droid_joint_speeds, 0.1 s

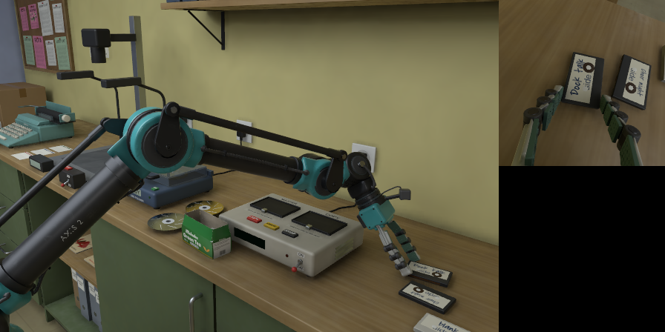R joints -26 51 109 -35 72 -113, 1077 235 25, 51 -36 -78, -57 -82 0, 63. Camera 675 -673 555, 2 95 -30, 100 -2 0

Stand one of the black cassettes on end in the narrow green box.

[-0.01, -0.19, -0.18, 0.03, -0.07, 0.40, 0.50]
